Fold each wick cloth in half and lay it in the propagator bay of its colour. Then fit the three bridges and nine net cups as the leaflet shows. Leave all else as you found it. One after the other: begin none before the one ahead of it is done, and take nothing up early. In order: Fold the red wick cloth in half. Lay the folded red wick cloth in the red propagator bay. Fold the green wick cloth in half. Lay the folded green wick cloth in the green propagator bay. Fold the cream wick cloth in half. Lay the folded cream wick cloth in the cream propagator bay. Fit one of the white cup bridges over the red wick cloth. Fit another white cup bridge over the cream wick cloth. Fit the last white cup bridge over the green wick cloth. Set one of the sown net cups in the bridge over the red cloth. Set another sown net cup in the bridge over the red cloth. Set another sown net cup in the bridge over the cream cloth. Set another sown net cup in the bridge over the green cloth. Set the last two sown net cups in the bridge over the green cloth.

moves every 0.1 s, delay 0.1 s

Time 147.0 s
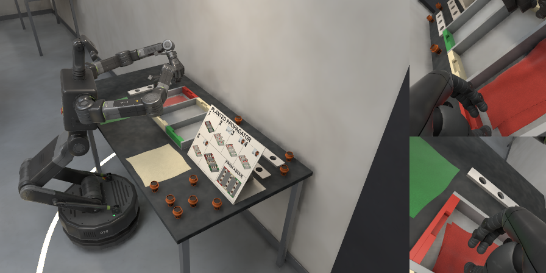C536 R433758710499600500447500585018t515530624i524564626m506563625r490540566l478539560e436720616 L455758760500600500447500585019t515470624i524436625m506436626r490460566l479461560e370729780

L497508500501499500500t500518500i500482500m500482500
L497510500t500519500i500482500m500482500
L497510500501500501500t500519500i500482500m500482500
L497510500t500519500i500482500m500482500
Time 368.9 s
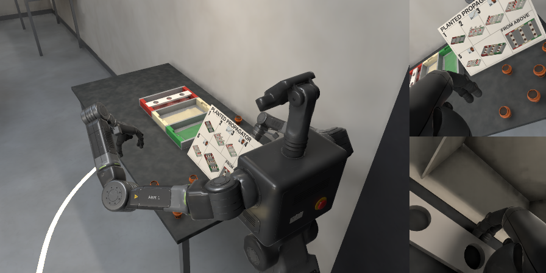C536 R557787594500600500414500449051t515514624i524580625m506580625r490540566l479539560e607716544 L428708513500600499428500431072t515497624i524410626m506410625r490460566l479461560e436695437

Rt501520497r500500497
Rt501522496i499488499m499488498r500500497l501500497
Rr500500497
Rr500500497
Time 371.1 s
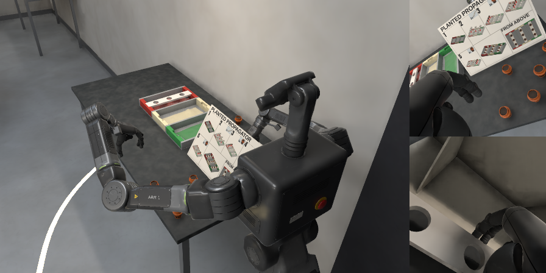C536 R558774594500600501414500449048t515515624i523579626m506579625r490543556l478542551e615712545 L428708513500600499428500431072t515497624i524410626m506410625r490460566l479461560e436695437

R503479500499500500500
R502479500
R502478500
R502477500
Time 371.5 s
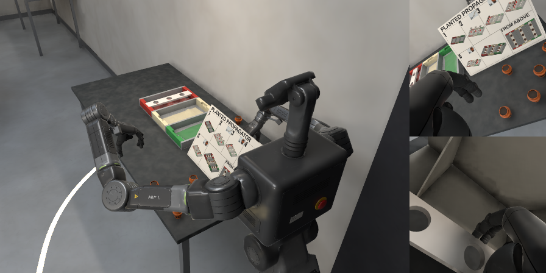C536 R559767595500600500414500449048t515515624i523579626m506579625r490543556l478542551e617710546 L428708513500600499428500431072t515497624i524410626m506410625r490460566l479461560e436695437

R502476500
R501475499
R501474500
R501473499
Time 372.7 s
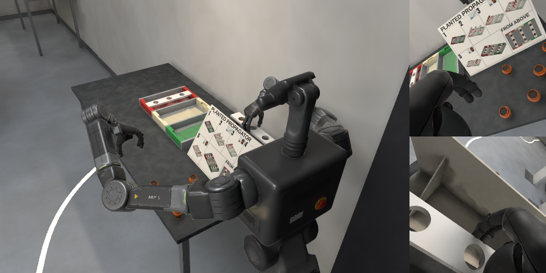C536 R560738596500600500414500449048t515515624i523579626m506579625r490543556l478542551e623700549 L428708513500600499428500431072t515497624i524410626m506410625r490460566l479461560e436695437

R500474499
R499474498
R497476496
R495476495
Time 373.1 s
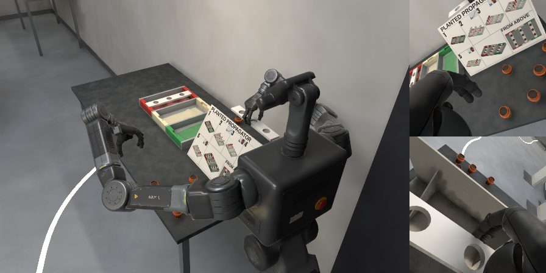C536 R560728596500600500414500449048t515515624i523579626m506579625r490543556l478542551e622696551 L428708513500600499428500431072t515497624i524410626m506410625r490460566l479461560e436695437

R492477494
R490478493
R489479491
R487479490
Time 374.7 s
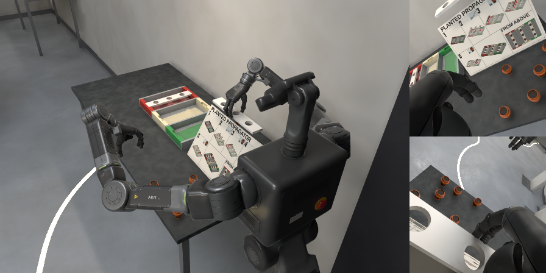C536 R534709579500600500415500448048t515515624i523579626m506579625r490543556l478542551e611691554 L428708513500600499428500431072t515497624i524410626m506410625r490460566l479461560e436695437

R479498483
R479498484
R479498484
R478498484500499501500
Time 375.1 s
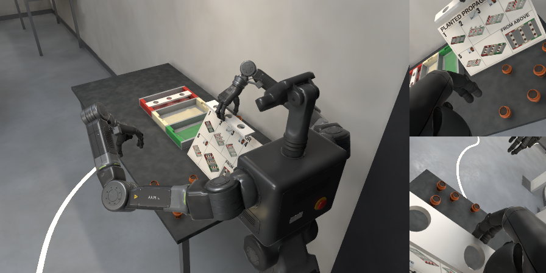C536 R526709573501600500415500448048t515515624i523579626m506579625r490543556l478542551e605692554 L428708513500600499428500431072t515497624i524410626m506410625r490460566l479461560e436695437

R478497484
R478498484
R478498483
R479498484
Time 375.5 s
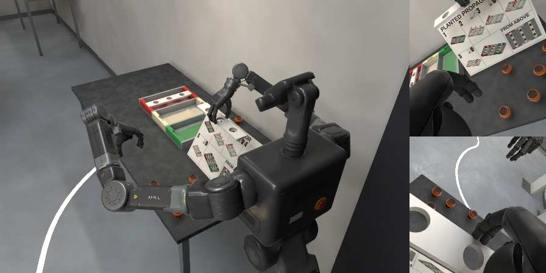C536 R516708567500600500415500447048t515515625i523579626m506579625r490543556l478542551e599692553 L428708513500600499428500431072t515497624i524410626m506410625r490460566l479461560e436695437

R479498484
R479498484
R479498484e484496498
R479497484
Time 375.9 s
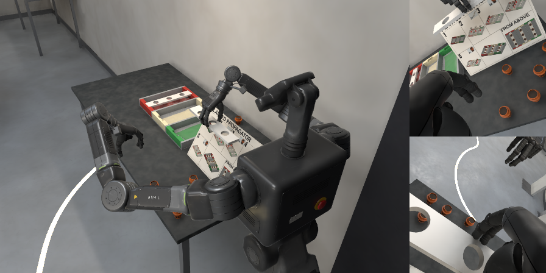C536 R507708561500600500415500447048t515515625i523579626m506579625r490543556l478542551e592692552 L428708512500600499428500431072t515497624i524410626m506410625r490460566l479461560e436695437

R479497484
R479498484
R479498484
R479498484
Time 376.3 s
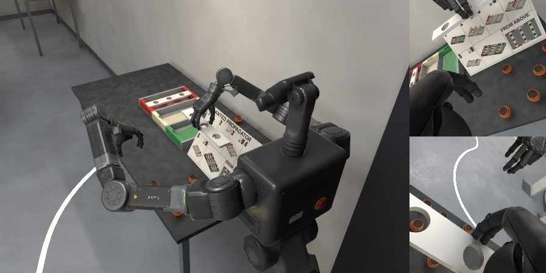C536 R499708555500600500415500447048t515515625i523579626m506579625r490543556l478542551e586691551 L428708512500600499428500431072t515497624i524410626m506410625r490460566l479461560e436695437

R480498485
R483498486
R487498489
R490498492
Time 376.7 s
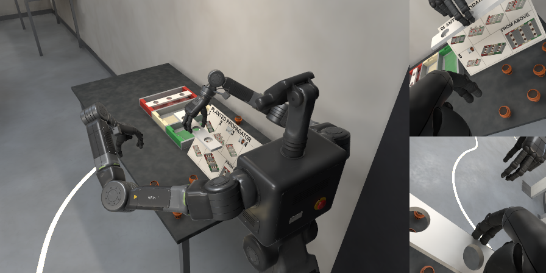C536 R490708549500600500415500447048t515515625i523579626m506579625r490543556l478542551e579690549 L427708512501600499428500430072t515497624i524410626m506410625r490460566l479461560e436695437

R495498495
hold
hold
hold
R502499500500499500500
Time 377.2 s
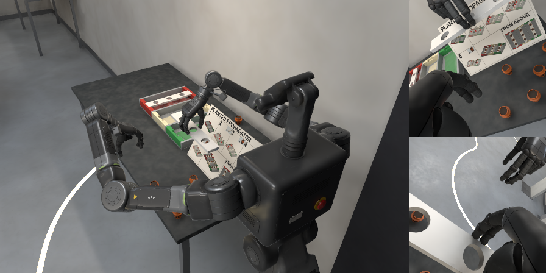C536 R488708548500600500415500447048t515515625i523579626m506579625r490543556l478542551e576690548 L428708512500600499428500431072t515497624i524410626m506410625r490460566l479461560e436695437

hold
B497506500
B492517500
B486528500
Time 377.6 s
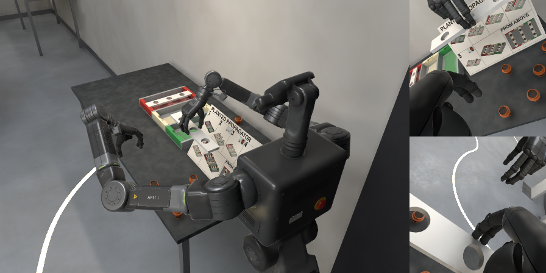C536 R488708547500600499415499447048t515515625i523579626m506579625r490543556l478542551e575690547 L427708512500600499428499431072t515497624i524410626m506410625r490460566l479461560e435695436

B480538500
B476547500
B474551499
B473553499
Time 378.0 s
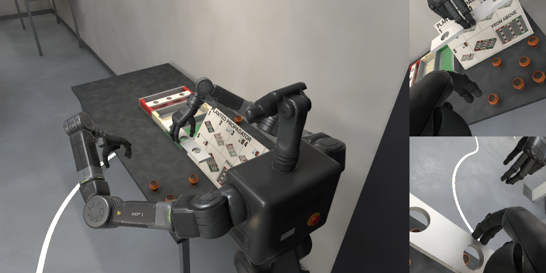C536 R477708529500600500415500447048t515515625i523579626m506579625r490543556l478542551e566690532 L417708493500600500428500431072t515497624i524410626m506410625r490460566l479461560e426695420

B473553500
B475549500
B478543500
B482535500
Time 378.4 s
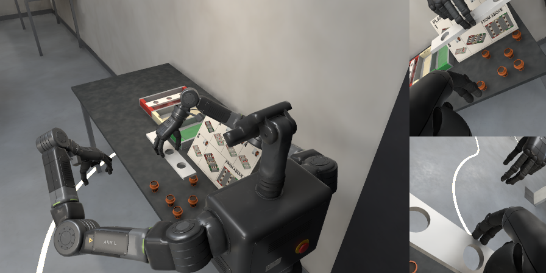C536 R464708508500600500415500447048t515515625i523579626m506579625r490543556l478542551e554690511 L404708473501600500428500431072t515497624i524410626m506410625r490460566l479461560e414695400

B488524500
B494513500
B498504498
B500504494
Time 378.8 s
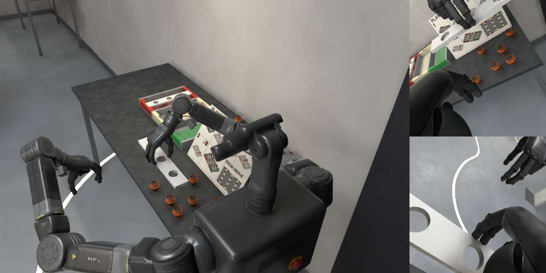C536 R459708499500600500415500447048t515515625i523579626m506579625r490543556l478542551e548690500 L398708464501600500428500431072t515497624i524410626m506410625r490460566l479461560e407694389

B501509487
B501515480
B501520475
B501525469
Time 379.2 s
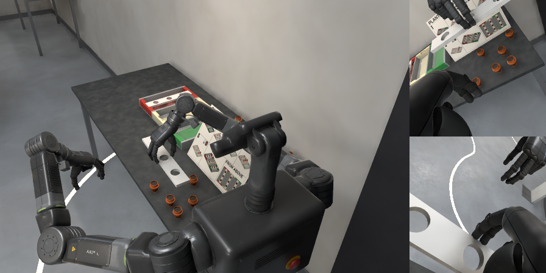C536 R461708501500600499413500451048t515515625i523579626m506579625r490543556l478542551e548690497 L399708469500600499425500434072t515497624i524410626m506410625r490460566l479461560e404695392

B501529463
B502533457
B503537451
B503540447
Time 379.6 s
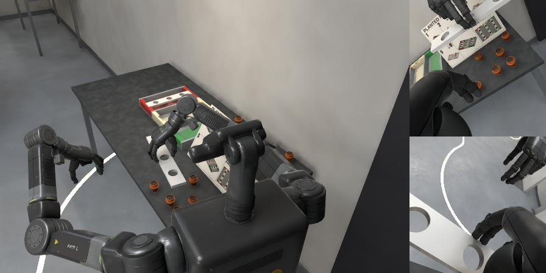C536 R462708502500600500408500461048t515515625i523579626m506579625r490543556l478542551e548690489 L396708477500600499418500443072t515497624i524410626m506410625r490460566l479461560e393695400

B503544443
B504549438
B504551434
B504553430
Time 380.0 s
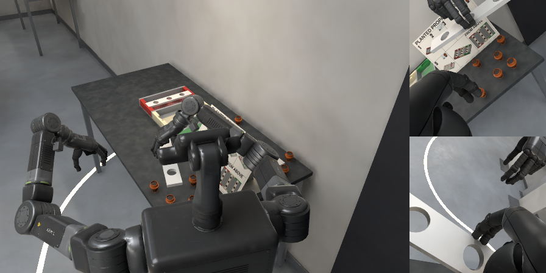C536 R464708504500600500402500478048t515515625i523579626m506579625r490543556l478542551e547690477 L396708491500600499409500459072t515497624i524410626m506410625r490460566l479461560e379695415

B505556426
B506558424
B506560422
B506562420
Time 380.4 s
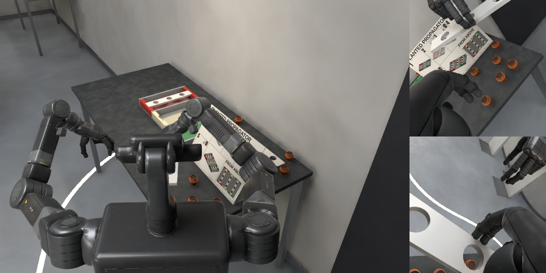C536 R468708506500600500400500501048t515515625i523579626m506579625r490543556l478542551e543690461 L398708509500600499402500480072t515497624i524410626m506410625r490460566l479461560e366695438

B506563419
B506562420
B506562418
B506562418
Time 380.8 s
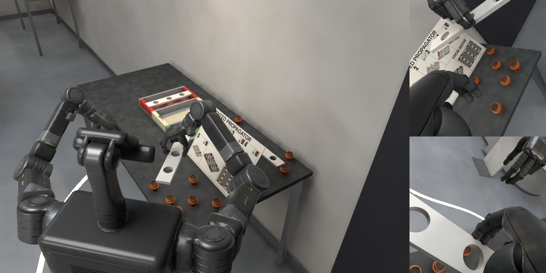C536 R472708507500600500403500525048t515515625i523579626m506579625r490543556l478542551e534690445 L405708527500600499400500505072t515497624i524410626m506410625r490460566l479461560e357695466

B506561420
B506561421
B505560423
B505558426
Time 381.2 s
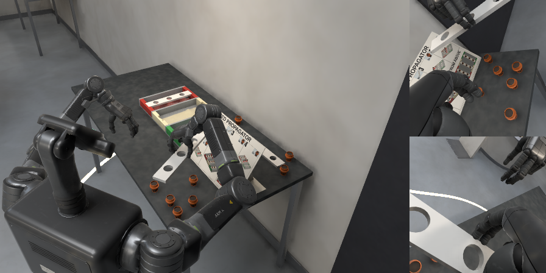C536 R477708507500600500412500548048t515515625i523579626m506579625r490543556l478542551e522690432 L417708543500600499404500529072t515497624i524410626m506410625r490460566l479461560e355695495

B505556428
B505553431
B504549435
B504547439
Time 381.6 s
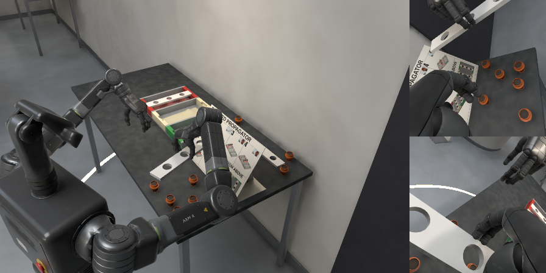C536 R481708506500600500424500565048t515515625i523579626m506579625r490543556l478542551e508690423 L429708554500600499413500549072t515497624i524410626m506410625r490460566l479461560e359695521

B503545442
Rt500522496i500489498 B503540448
B503536453
B502532459
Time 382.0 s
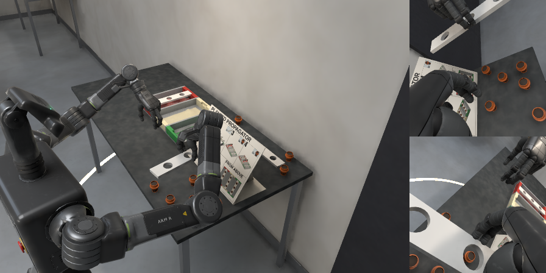C536 R484708505500600500437500577048t515515625i524578625m506579625r490543556l478542551e496690418 L441708561500600499422500563072t515497624i524410626m506410625r490460566l479461560e367695541

B501528464
B501523469
B501518475
B501514482
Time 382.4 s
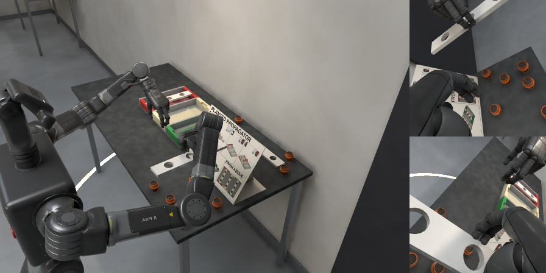C536 R486708504500600500445500584048t514515625i524578625m507579625r490543556l478542551e489690416 L449708564499600499429500571072t515497624i524410626m506410625r490460566l479461560e373695553

Rt503522496m499488497 B500509489
B500504495
B501502499
B503506500
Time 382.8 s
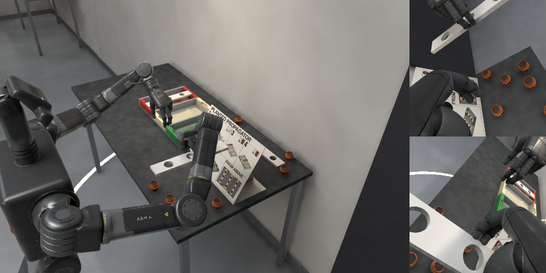C536 R486708504500600500447500585048t515515625i524578625m506578625r490543556l478542551e486690415 L451708564499600499431500573072t515497624i524410626m506410625r490460566l479461560e376695557

B505511500
B508516500
B511521500
B513526500
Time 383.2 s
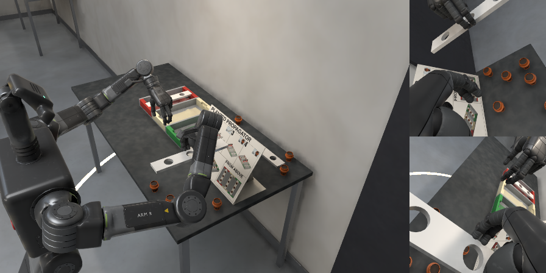C536 R486708509500600500447500585048t515515625i524578625m506578625r490543556l478542551e485690420 L451708570499600500431500573072t515497624i524410626m506410625r490460566l479461560e375695561

B515530500
B517535500
B519539500
B521543501
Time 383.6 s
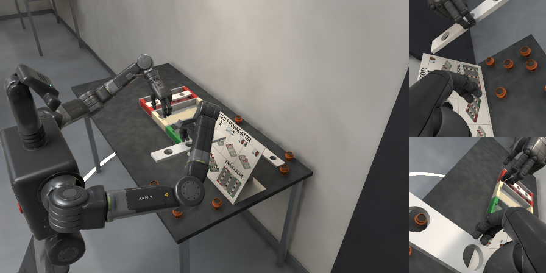C536 R484708524500600500447500585048t515515625i524578625m506578625r490543556l478542551e484690435 L450708585499600500431500573072t515497624i524410626m506410625r490460566l479461560e374695576

B523546501
B525550500
B526552500
B528556500
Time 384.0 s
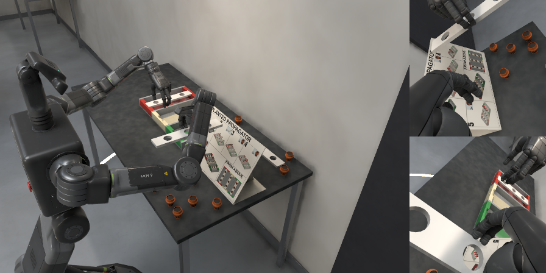C536 R482708548500600500447500585048t515515625i524578625m506578625r490543556l478542551e482690457 L447708608499600500431500573072t515497624i524410626m506410625r490460566l479461560e372695597

B529557500
B530560500
B531562500
B531563500
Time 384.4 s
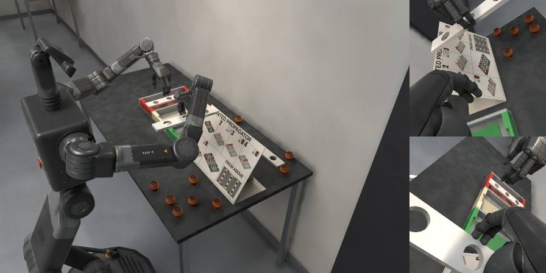C536 R480708576500600500447500585048t515515625i524578625m506578625r490543556l478542551e479690484 L445708637499600500431500573072t515497624i524410626m506410625r490460566l479461560e369695625

B531564500
B531563501
B532563501
B532563500
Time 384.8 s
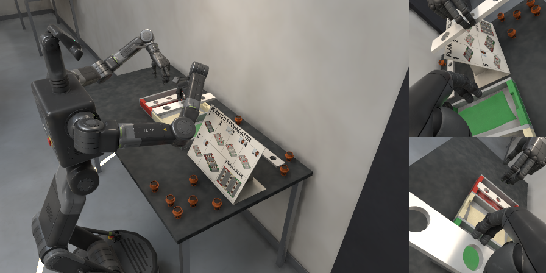C536 R476708607500600500447500585048t515515625i524578625m506578625r490543556l478542551e476690515 L441708668500600499431500572072t515497624i524410626m506410625r490460566l479461560e366695656

B531563500
B531563500
B530561500
B529558500
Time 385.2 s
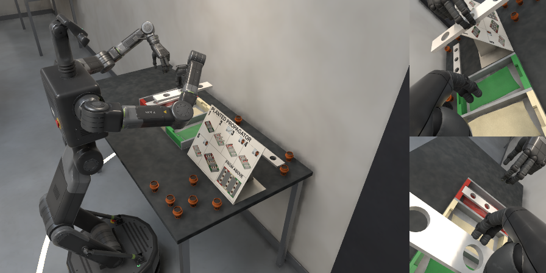C536 R474708637500600500447500585048t515515625i524578625m506578625r490543556l478542551e474690546 L439708698499600499431500572072t515497624i524410626m506410625r490460566l479461560e363695687

B528556500
B527553500
B525550500
B524547500
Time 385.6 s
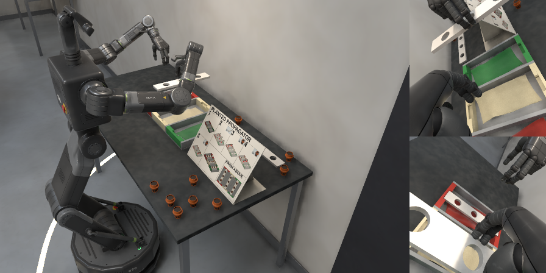C536 R471708664500600500447500585048t515515625i524578625m506578625r490543556l478542551e471690573 L436708725499600499431500572072t515497624i524410626m506410625r490460566l479461560e361695714

B522544500
B520541500
B517536501
B516532501
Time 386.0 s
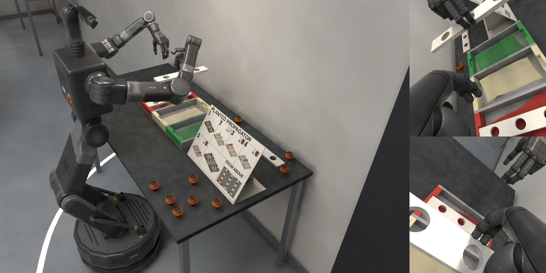C536 R469708685500600500447500585048t515515625i524578625m506578625r490543556l478542551e469690594 L434708746499600499431500572072t515497624i524410626m506410625r490460566l479461560e359695736

B514527500
B511522500
B509518500
B506513500
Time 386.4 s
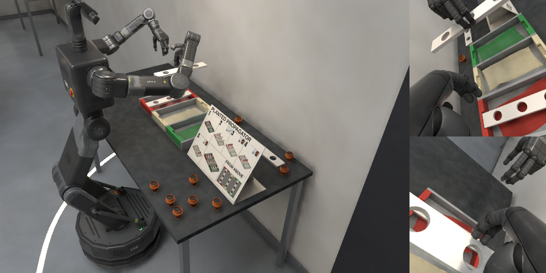C536 R468708698500600500447500585048t515515625i524578625m506578625r490543556l478542551e468690608 L433708758499600499431500572072t515497624i524410626m506410625r490460566l479461560e357695749

B504508500
hold
hold
hold
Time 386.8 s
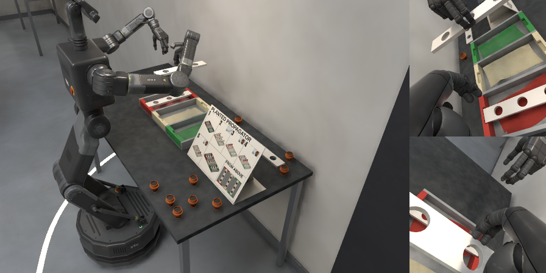C536 R467708701500600500447500585048t515515625i524578625m506578625r490543556l478542551e467690613 L432708762499600499431500572072t515497624i524410626m506410625r490460566l479461560e357695754

R500503498
R499509500
R499516499
R500519498
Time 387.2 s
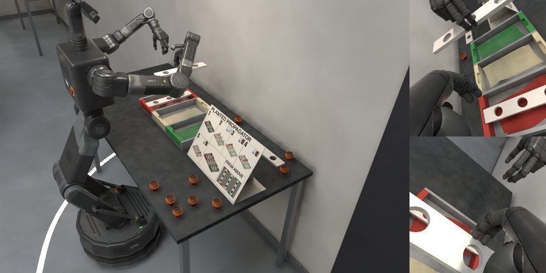C536 R467710701500600500447500585048t515515625i524578625m506578625r490543556l478542551e467691612 L432708761499600499431500572072t515497624i524410626m506410625r490460566l479461560e357695753

R501522496
R500524495
R500525496
R500526497501499499500
